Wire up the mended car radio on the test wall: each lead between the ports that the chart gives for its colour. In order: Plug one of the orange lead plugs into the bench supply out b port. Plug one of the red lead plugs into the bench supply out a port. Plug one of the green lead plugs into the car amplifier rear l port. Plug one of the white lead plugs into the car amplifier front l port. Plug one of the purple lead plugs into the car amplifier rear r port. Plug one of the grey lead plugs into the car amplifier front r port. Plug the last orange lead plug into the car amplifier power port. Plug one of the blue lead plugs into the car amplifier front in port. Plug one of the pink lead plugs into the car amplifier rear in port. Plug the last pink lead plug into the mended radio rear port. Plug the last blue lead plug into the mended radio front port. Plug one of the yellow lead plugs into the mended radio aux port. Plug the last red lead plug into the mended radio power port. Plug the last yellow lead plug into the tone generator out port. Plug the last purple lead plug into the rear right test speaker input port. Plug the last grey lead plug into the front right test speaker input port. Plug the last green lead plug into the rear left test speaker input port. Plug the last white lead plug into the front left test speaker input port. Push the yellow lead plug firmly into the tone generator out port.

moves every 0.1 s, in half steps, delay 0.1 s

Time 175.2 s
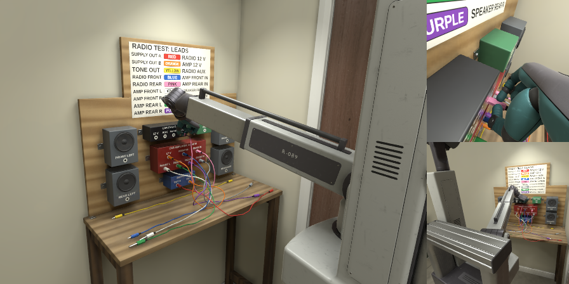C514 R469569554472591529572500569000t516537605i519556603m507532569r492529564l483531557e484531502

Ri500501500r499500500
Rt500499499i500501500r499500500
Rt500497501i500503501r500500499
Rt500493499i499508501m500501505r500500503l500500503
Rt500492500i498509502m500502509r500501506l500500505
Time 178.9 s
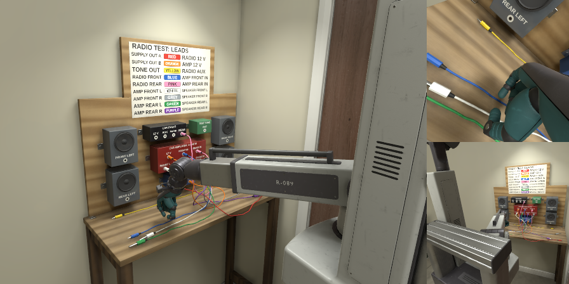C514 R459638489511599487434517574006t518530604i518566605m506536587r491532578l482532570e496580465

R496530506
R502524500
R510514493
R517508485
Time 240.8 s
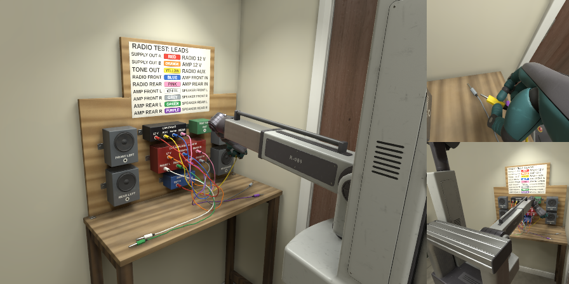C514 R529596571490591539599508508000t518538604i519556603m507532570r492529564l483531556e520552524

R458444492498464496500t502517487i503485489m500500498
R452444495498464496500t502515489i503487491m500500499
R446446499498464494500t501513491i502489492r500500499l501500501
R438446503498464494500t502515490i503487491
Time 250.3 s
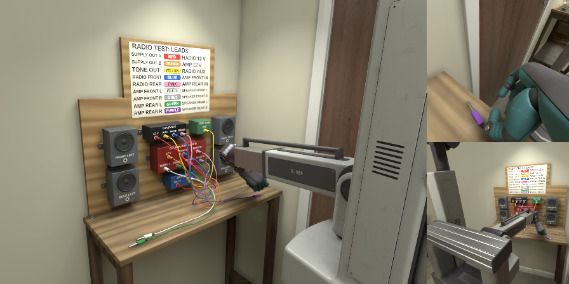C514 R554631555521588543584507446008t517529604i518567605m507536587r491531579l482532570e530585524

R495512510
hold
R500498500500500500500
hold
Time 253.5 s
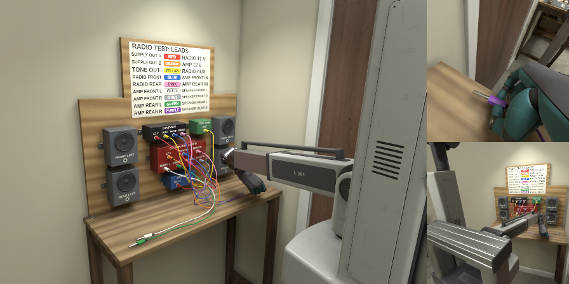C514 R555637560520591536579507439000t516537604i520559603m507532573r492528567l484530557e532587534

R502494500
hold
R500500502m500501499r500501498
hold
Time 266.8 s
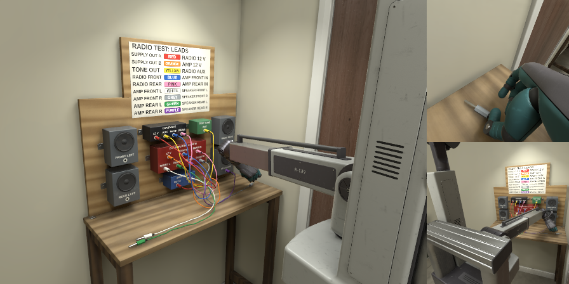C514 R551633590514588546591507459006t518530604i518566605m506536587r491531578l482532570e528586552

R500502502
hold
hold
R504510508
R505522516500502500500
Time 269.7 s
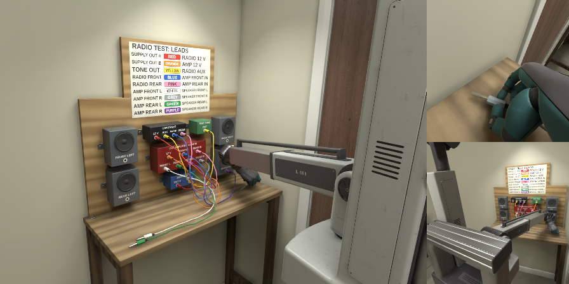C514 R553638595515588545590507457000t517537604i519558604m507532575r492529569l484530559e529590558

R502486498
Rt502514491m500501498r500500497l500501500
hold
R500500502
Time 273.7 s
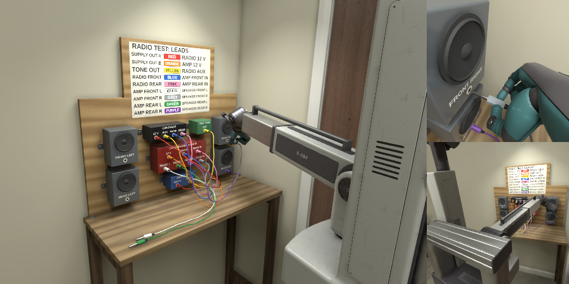C514 R529588596466588533570500572000t517536605i519558603m507532569r492529563l483531555e539549534

R496500508
R498500504
hold
hold
hold
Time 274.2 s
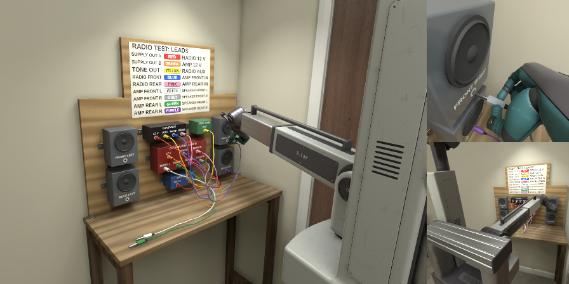C514 R528588598466588533569500572000t517536605i519558603m507532569r492529563l483531555e538549536

R498500502
R496500504
R494500508
R491502512
R489502515
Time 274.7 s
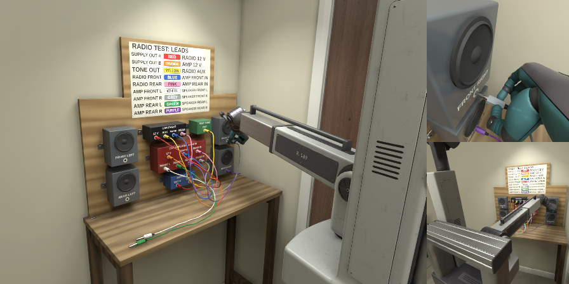C514 R526588599466588533570500572000t517536605i519558603m507532569r492529563l483531555e536549537

R487502515
R485502517t504517489i504485489m500500501r499500500l500500502
R483504517t504520487i504482487
R483504519t505523484i505481484
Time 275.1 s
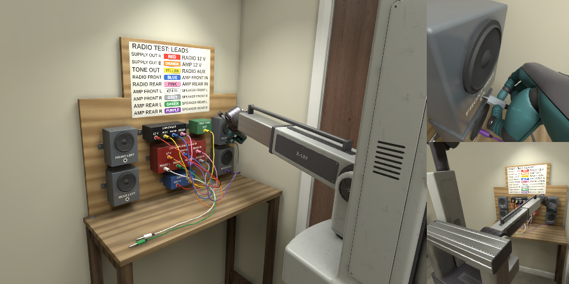C514 R524588601466588533570500572000t517536604i519558602m507532570r492529564l483531556e534549540

R481504521t505525482i505479482
R483504519t505527479i506477480
R487502515t506528478i506477480
Rt506528477
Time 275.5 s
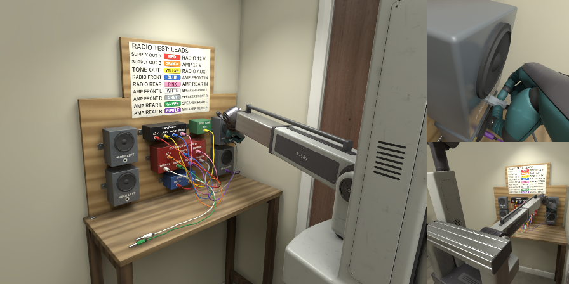C514 R523588603466588533570500572000t516536604i519557601m507532570r492529564l483531556e533549542

R489502515
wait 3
R493502510
R496502508
R500502504498500500500
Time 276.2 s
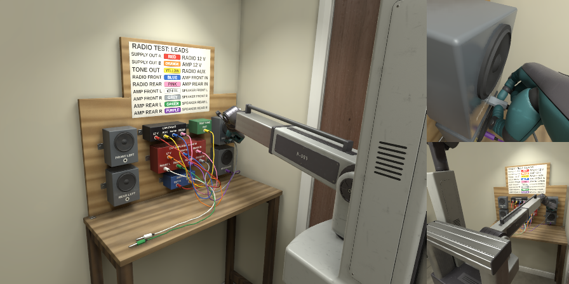C514 R522588603466588534570500571000t515537604i519557602m507532570r492529564l483531556e533549542

R502502502t505522484i504481486r500500499
R500502502t501508495i501493496
Rt499500500i500501500r499500500l500500499
R500502504t499499499r499500500l500500499
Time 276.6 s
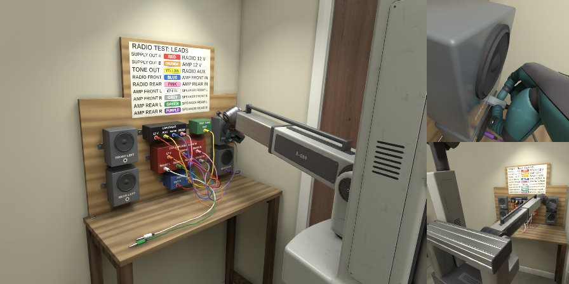C514 R523587603465588534570500571000t516537605i519558602m507532570r492529564l483531556e533548541

R502502504500500500500t500499499r500500499l500500501
Rt500499499i500500499r501500500l500500501
Rt500497500i499502500
Rt501495500i499505502m500500504r500500503l500500502
Rt502495500i499506503m500501507l500500508
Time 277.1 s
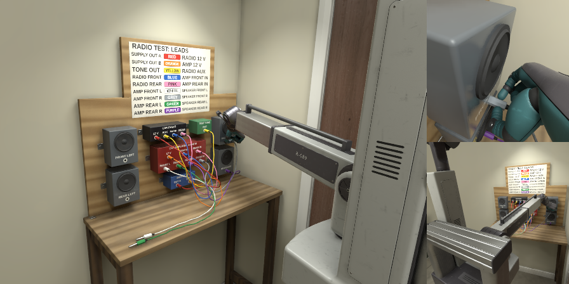C514 R523588603465588534570500571000t515534605i519560602m507532570r492529564l482531556e533549541

Rt502497499i499503502m500500509r499501509l500500510
R500498500t501500499m500503510r500501506l501500508
R502492498m500502506r500501504l500501506
R506482492m500503505r500501503l500502505
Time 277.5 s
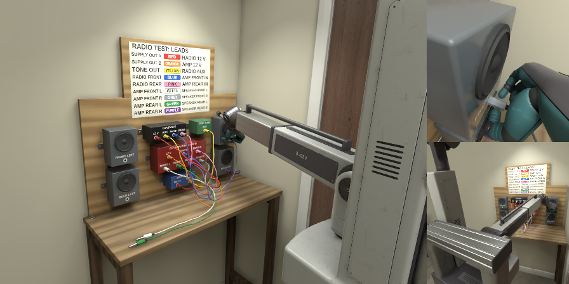C514 R523588603465588534570500571005t517529604i518565605m507533580r492529573l482531565e533548541

R513466481500498498500r500501503
R516452467498494498500i500501500m499501503r500501503
R509446442498488496500m499501503
R498450422498484494500
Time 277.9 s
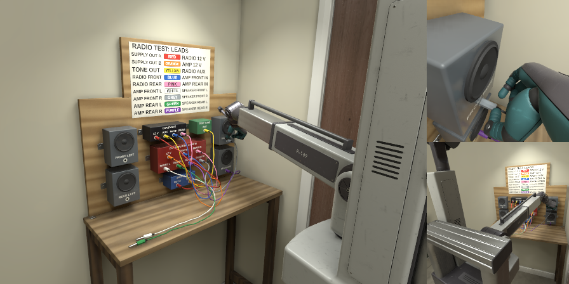C514 R525579597466588532568500574006t517530604i518565605m506536585r492531577l482532570e537540533

R485462409496480494500l501500501
R473474404496478492500
R467488402496476492500
R463496404494474492500
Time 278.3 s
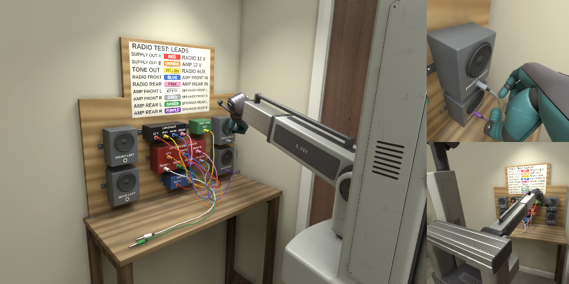C514 R521571576466591526556497583006t517530604i518566605m506536587r492531578l482532570e537534514

R461502404495472490500
R457506404495470490500
R455512405495468490500
R455516407495468490500
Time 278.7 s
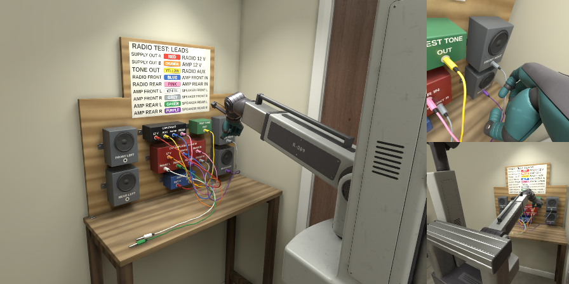C514 R513572554469594516536496593006t517530604i518566605m506536587r492531578l482532570e534534496

R455520407495466488500
R453524409495466488500
R453528411495466490500
R453530411493466488500
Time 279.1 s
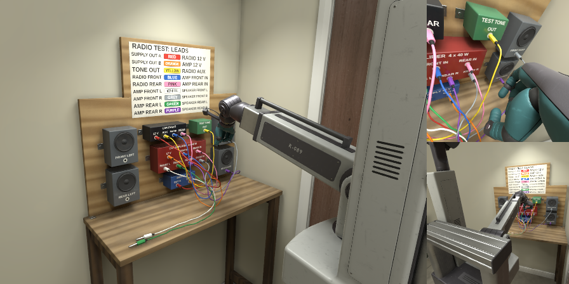C514 R504576535475596507515497599006t517530604i518566605m506536587r492531578l482532570e531536485

R451534413493466488500
R451538415495466490500
R452544417495464490500
R452548419493466488500
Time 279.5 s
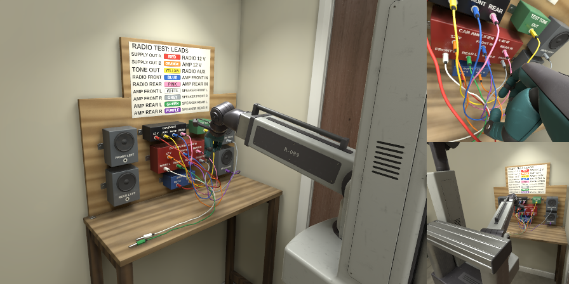C514 R494583515483599498489500599006t517530604i518566605m506536587r492531578l482532570e526541472

R452552421493468488500
R452558423495468490500
R454564429495468490500
R455568435495470490500
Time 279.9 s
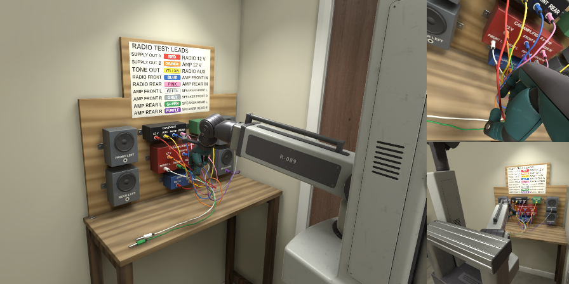C514 R483595497494599492465505594006t517530604i518566605m506536587r492531578l482532570e520548461

R457576442494472492500
R461582448494474492500i500499500
R466590456494476492500
R472598464496480494500i500497500
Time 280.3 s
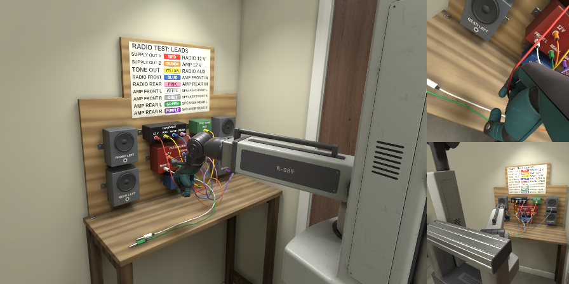C514 R474611483504599489446512584007t517530604i518568605m506536587r492531578l482532570e512560455

R477604477496482494500
R483604485496484492500i501492499m501499499
R488590495496488494500
R492574500m500496497
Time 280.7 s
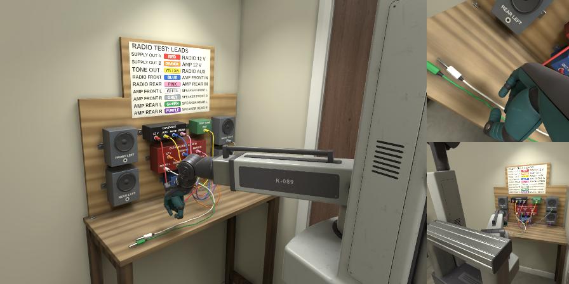C514 R467632479510599488436515575008t517530604i518565605m506542592r492531578l482532570e505578454

R496550504i500501500m500498498
R500528504m500499499
R510516495i500502500m500499499
R517508487
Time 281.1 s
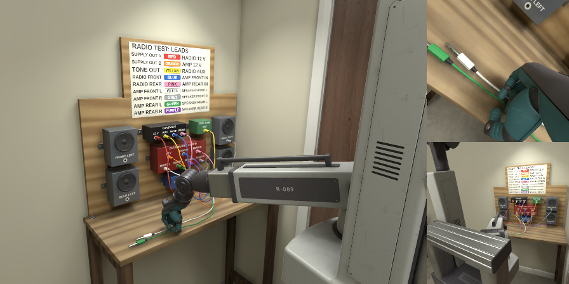C514 R467643478511599487434517574005t517530604i518564605m507537587r492531578l482532570e504584454

R519504483
R517502483i499501501
R513502491
Ri499501502
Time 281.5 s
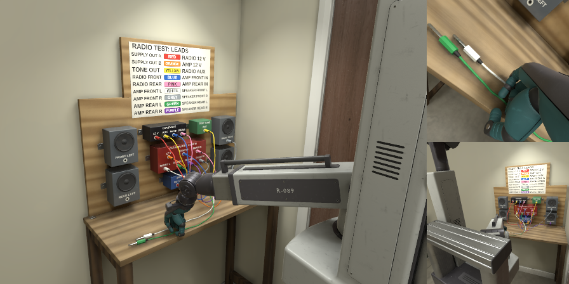C514 R470643475511599487434517574006t517530604i518565604m506536587r492531578l482532570e508584451

hold
hold
hold
hold
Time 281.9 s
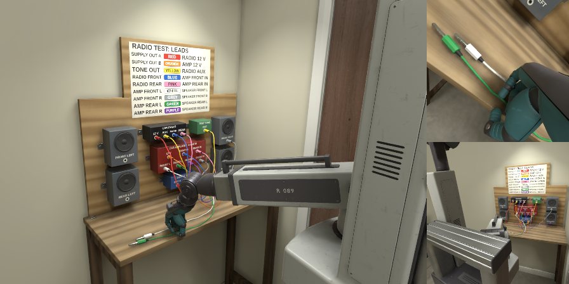C514 R470643475511599487434517574006t517530604i518565604m506536587r492531578l482532570e508584451

Ri499501502
hold
hold
R502504502
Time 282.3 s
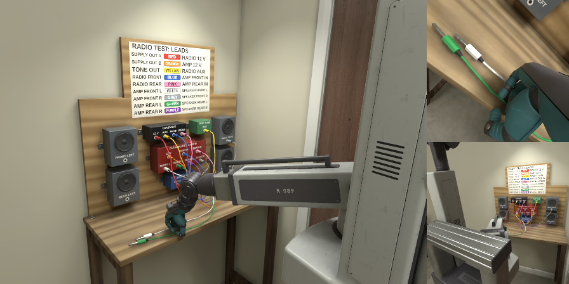C514 R470643475511599487434517574006t517530604i518565605m506536587r492531578l482532570e508584451

Ri499502502
hold
hold
hold
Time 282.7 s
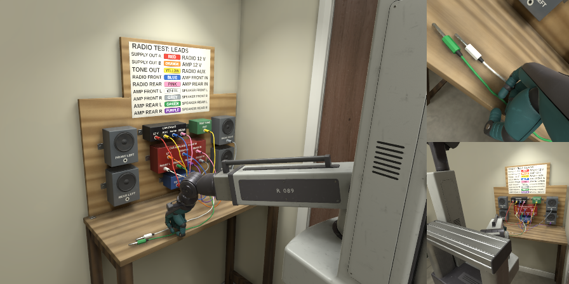C514 R470643475511599487434517574006t517530604i518565605m506536587r492531578l482532570e508584451

R502496502
R500488502t500499500i499503502
R490476499498500504500
R478466497495502510500i500500499
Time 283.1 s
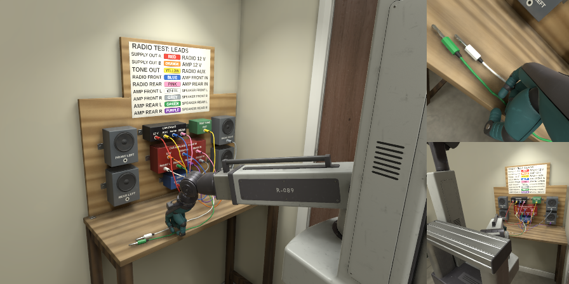C514 R470641474511599487434517574007t517530604i517567607m506536587r492531578l482532570e508582451

R466462490491504518500i500499498
R457466486487504523500
R447476483484506527500i500499499
R443486479484506531500
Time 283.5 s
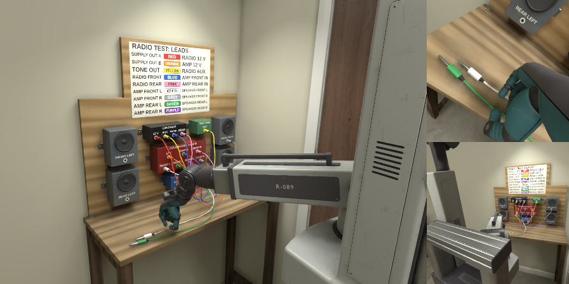C514 R463634472499598481434514574007t517529604i518567605m506536587r492531578l482532570e507578451

R447494479484506529500
R453500483487506525500
R465504488491504518500
R478506493495502512500
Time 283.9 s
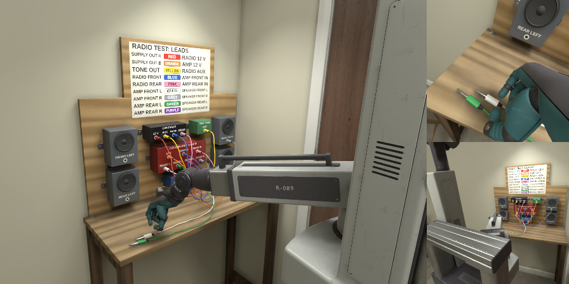C514 R449633466477593471435508576007t517529604i518566605m506536587r492531578l482532570e503582451

R490504497498500506500
hold
hold
hold
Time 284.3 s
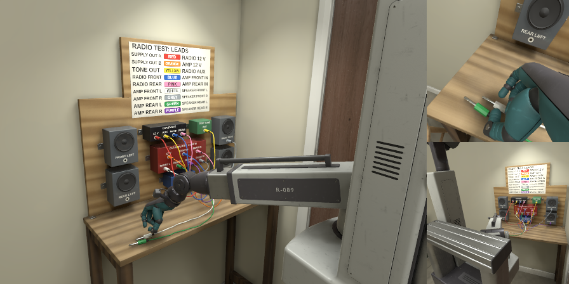C514 R447633465473591469435507576007t517529604i518566605m506536587r492531578l482532570e503583450

R498506500500508502500
R496512496500516504500
R493520490500526508500
R491526489499534510500
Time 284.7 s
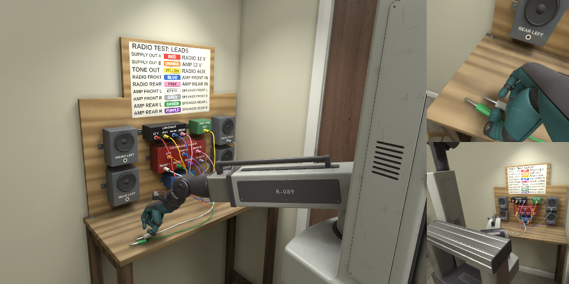C514 R445636464467590473445505583007t517529604i518566605m506536587r492531578l482532570e503586446

R491528487502534508500
R493528490502530506500
R494530494500520504500
R496528498500510504500
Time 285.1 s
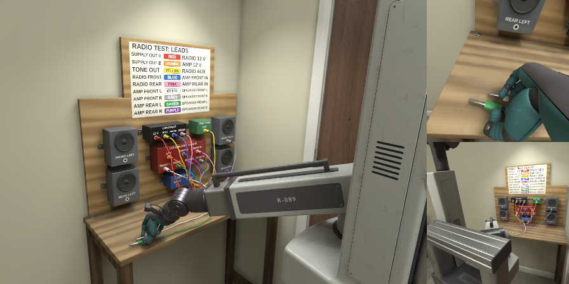C514 R443642461457588481463502593007t517529604i518566605m506536587r492531578l482532570e501592438

R500522502
R502520502t500501500i500499500r499500500
Rt500505500i500496500
Ri500496500
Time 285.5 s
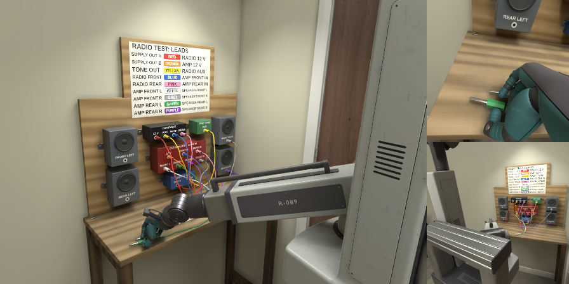C514 R443643462456588484464499593006t517530604i518565604m506536587r491531578l482532570e501594437

Ri500496500
Rt501502500i501496499
Rt501502500i501495499
Rt500502500i501495499
